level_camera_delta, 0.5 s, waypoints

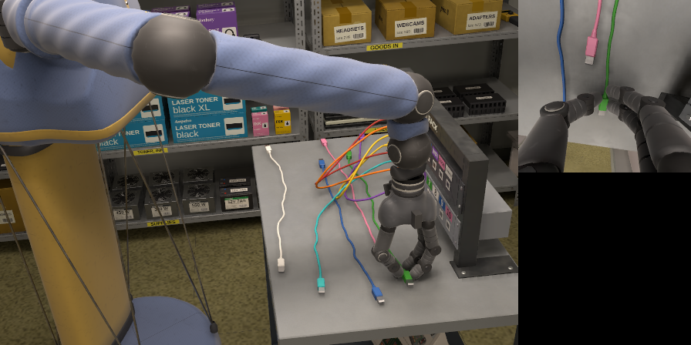R 237 780 968, 1 100 -3, 98 -1 21, 6, tips 0 -15 176, 15 11 177, -15 15 178. Base. Camera 802, -3 49 87, 100 7 0

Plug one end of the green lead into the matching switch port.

R495457505500499501494t500512496i500492497m500490497 B500500500
